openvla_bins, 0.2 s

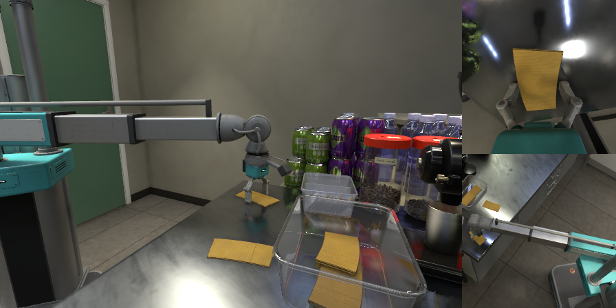R 73 122 686, 1 97 22, -70 17 -69, 62. Camera 276, -1 -97 -22

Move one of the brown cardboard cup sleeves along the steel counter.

128 128 128 128 128 128 255
